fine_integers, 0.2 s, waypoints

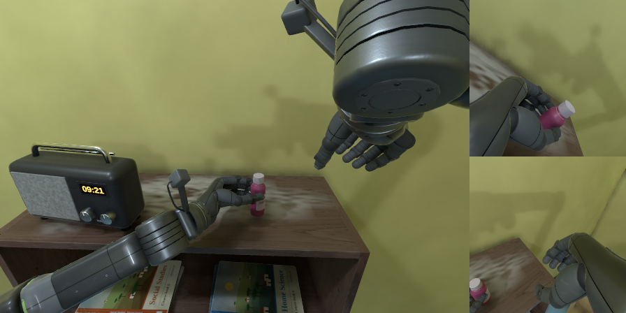R 429 -133 218, 47 18 -87, 55 -83 13, 36, tips 15 21 124, 21 72 125, 4 72 126, -13 73 121, -27 75 110. L 547 -21 75, 27 -96 -11, -96 -27 0, 28, tips 15 -23 125, 21 -66 126, 4 -66 125, -12 -64 122, -28 -62 109. Camera 106 4 366, 90 4 -42, 4 -100 0
42935,-13275,21800,-28641,-9191,-8060,3609,1501,2125,12424,2085,7237,12532,379,7232,12576,-1252,7273,12122,-2750,7466,10962,54679,-2146,7470,15022,-11364,13472,2794,1506,-2298,12462,2137,-6552,12568,394,-6631,12481,-1202,-6411,12154,-2774,-6210,10886

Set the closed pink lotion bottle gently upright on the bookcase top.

42964,-13260,21801,-28655,-9193,-8033,3595,1518,2133,12426,2081,7219,12529,358,7285,12613,-1250,7195,12117,-2745,7485,10961,54711,-2128,7343,15025,-11381,13477,1275,1567,-4165,12000,2039,-5341,12178,405,-6247,12342,-1154,-6120,12066,-2769,-6258,10887
